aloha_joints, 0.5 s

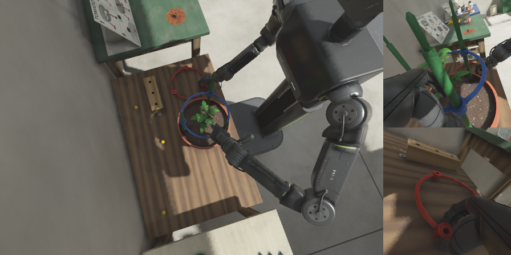R joints -20 15 -14 80 -34 -30 92, 331 -251 32, 16 20 -97, 77 -64 0, 22, tips 13 22 104, 20 57 105, 5 58 105, -8 34 52, -17 33 47. L joints 40 57 -65 119 81 -48 -4, 375 98 341, -27 -21 -94, -53 85 -4, 44, tips 13 -11 105, 20 -67 106, 5 -68 105, -8 -34 55, -18 -33 50. Torso joints 831. Base. Camera 561 260 1267, -6 -23 -97, -96 29 -1
[0.702, 0.992, -1.136, 2.076, 1.421, -0.830, -0.068, 0.54, 0.013, -0.011, 0.105, 0.020, -0.067, 0.106, 0.005, -0.068, 0.105, -0.008, -0.034, 0.055, -0.018, -0.033, 0.050, -0.350, 0.258, -0.251, 1.398, -0.599, -0.530, 1.599, 0.28, 0.013, 0.022, 0.104, 0.020, 0.057, 0.105, 0.005, 0.058, 0.105, -0.008, 0.034, 0.052, -0.017, 0.033, 0.047, 0.831, 0.000, 0.000, 0.000]

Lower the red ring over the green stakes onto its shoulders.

[0.771, 1.165, -1.028, 2.052, 1.714, -0.955, -0.256, 0.55, 0.013, -0.011, 0.105, 0.020, -0.068, 0.106, 0.005, -0.068, 0.105, -0.008, -0.034, 0.056, -0.017, -0.033, 0.049, -0.384, 0.670, -0.339, 1.919, -0.101, -0.787, 1.338, 0.09, 0.015, 0.039, 0.099, 0.019, 0.047, 0.102, 0.004, 0.049, 0.102, -0.008, 0.034, 0.049, -0.017, 0.033, 0.044, 0.831, 0.000, 0.000, 0.000]
